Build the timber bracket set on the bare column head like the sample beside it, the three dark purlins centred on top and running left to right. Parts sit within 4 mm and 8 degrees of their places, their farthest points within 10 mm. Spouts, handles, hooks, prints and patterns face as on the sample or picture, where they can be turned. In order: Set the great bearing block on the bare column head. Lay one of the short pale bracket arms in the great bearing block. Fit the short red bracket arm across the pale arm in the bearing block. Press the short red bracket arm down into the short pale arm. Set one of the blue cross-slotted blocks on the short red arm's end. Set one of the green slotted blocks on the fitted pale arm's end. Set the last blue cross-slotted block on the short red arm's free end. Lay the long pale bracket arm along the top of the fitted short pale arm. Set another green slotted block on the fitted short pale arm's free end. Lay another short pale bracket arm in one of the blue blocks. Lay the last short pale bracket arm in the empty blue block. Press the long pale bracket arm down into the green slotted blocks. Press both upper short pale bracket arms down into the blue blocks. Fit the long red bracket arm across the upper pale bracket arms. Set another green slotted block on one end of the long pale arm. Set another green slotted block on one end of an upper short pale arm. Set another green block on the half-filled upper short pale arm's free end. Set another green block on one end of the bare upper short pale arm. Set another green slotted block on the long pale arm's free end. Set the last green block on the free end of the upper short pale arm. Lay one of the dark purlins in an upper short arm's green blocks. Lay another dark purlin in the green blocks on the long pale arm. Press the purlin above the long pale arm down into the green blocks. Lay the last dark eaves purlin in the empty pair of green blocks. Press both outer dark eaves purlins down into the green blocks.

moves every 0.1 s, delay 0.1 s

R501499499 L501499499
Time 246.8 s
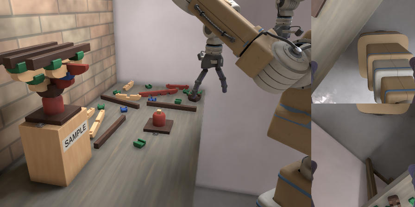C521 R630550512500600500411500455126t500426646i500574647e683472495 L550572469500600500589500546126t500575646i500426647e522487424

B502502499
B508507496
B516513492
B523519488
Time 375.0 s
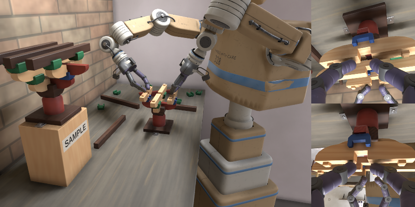C521 R488575489564570469543500590018t500483645i500517646e501513539 L517574482455587522456500410018t500517645i500483646e544496418

R504488501t500489501i500511501 L502486499t500519501i500481501
R505484503500499501500t500493500 L502481493e511484489
R507483507 L499480484t500505500e516482480
R511484515501497501500 L494482469500499499500e518490466
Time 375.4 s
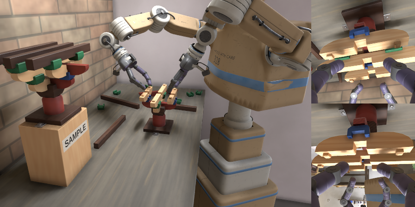C521 R489570490564571470542500591040t500471646i500528647e502509540 L516569480456587521456500410057t500537646i500464647e547492416

R514487524501495502500 L491487456e519501455
R515491530501493504500 L489492447499498498500
R515496534502491505500 L490497445499497498500
R512501535502489505500 L489502445499496497500
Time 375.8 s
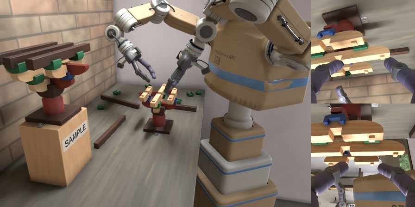C521 R494566500563574476535501594041t500471646i500529647e502500549 L512564461457588520458500409059t500538646i500463647e555490399

R509503533502488505500 L489505446498495497500
R506505532502487506500 L489508447498495497500
R504505530502487506500 L490510448498495497500
R502506528502488506500 L490512448498495496500e514512482
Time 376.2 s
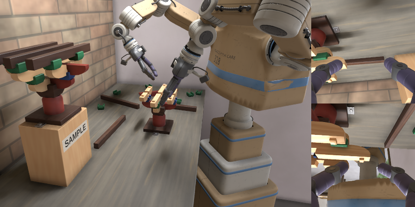C521 R497568515560579489518500598041t500471646i500529647e504492557 L507567438460590516464501407059t500538646i500463647e564497384

R500507528501488506500 L489513448498494496500e512510486
R498508527500488507500e503495500 L489515449498494496500
R497508527500487507500e501499500 L489516449498494496500
R495509527500487507500e499501501 L489518449498494496500
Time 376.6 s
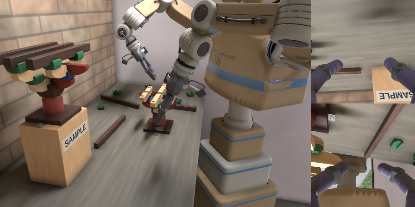C521 R496571526553585499501500600041t500471646i500529647e506488559 L502574415465593511472501404059t500538646i500463647e570502377

R494510526500488506500e498502503 L489518451498495497500
R492511526500488506500e497504506 L490520451498495497500
R490511526499488506500e495507508 L490520452498495497500
R487513528499488507500e494509510 L489522451498495497500
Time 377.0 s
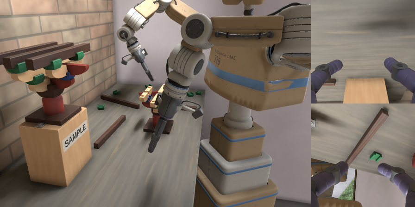C521 R492576537545589508483500598041t500471646i500529647e506488563 L497583393470595508479501402059t500538646i500463647e570507374

R485515528499489506500e494510510 L489522453498496498500
R483518528499490505500e493513507 L489524453498496498500
R482520525499492504500e492516505 L490524456499497499500
R484520519500494504500e492517503 L492523460499498499500
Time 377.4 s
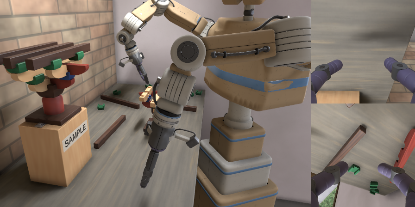C521 R485583549536592512468500595041t500471646i500529647e503492568 L493593372474596505484501401059t500538646i500463647e565512376

R489517512e493514499 L493519467
R495512507500499501500 L494514477
R499507503 L497508487
R501503502 L500504495
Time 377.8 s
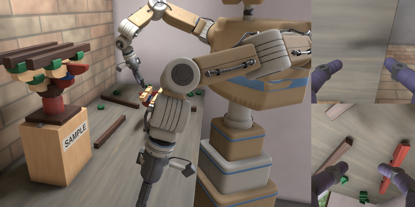C521 R480590553534593513464500593041t500471646i500529647e501498570 L489601359475597504485501401059t500538646i500463647e557520382

hold
hold
L501498502
hold
hold
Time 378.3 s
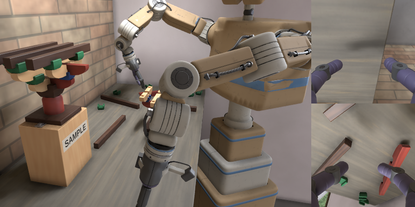C521 R480591553534593513464500593041t500471646i500529647e500498570 L489602358474597504485500401059t500538646i500463647e555522383

hold
hold
L503498503
L504498504
hold
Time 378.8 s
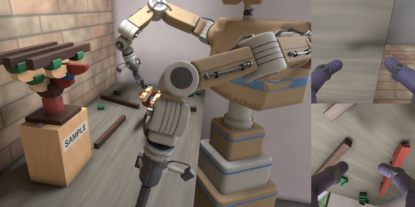C521 R480591553534593513464500593041t500471646i500529647e500498570 L489602359474597504485500401059t500538646i500463647e555521383

hold
hold
B501501498
B503507487
B507516470
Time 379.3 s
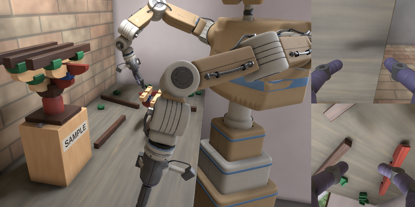C521 R480591553534593513464500593041t500471646i500529647e500498570 L489602359474597504485500401059t500538646i500463647e556521383

B512525453
R501499498 B515531442
B516533438
B515531442
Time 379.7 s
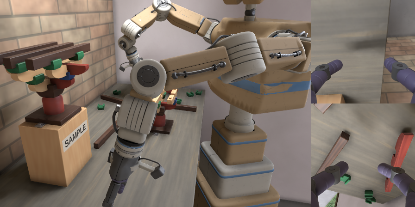C521 R485591557535593509476500597041t500471646i500529647e508498571 L470602363475597507473500404059t500538646i500463647e539521378

B512524454
B507516469
hold
hold
